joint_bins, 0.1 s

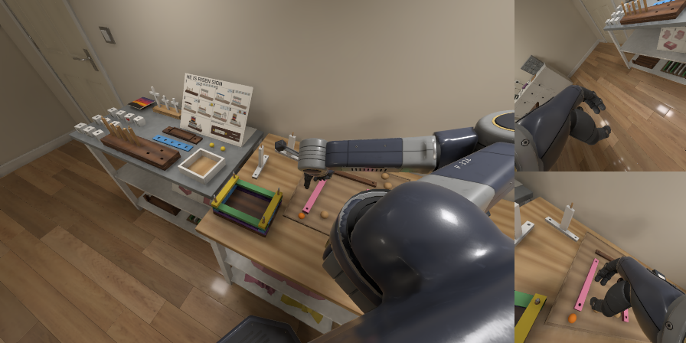R joints 89 99 -107 123 51 -83 114, 349 -437 158, 2 -1 -100, 32 -95 1, 32, tips 15 23 124, 24 70 125, 7 70 125, -10 40 66, -21 39 60. L joints 87 56 -49 118 58 -102 12, 386 410 251, 0 0 -100, -99 -17 0, 32, tips 15 -23 124, 23 -70 125, 7 -70 125, -10 -40 66, -22 -39 59. Torso joints 609. Base. Head -34 46. Camera 98 -45 651, 57 -39 -72, -56 -83 0

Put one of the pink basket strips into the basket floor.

135 125 126 121 131 119 140 85 128 128 128 128 128 128 128 128 128 128 128 128 128 128 128 128 127 127 128 127 128 128 86 128 128 128 128 128 128 128 128 128 128 128 128 128 128 128 129 128 128 128 128 128
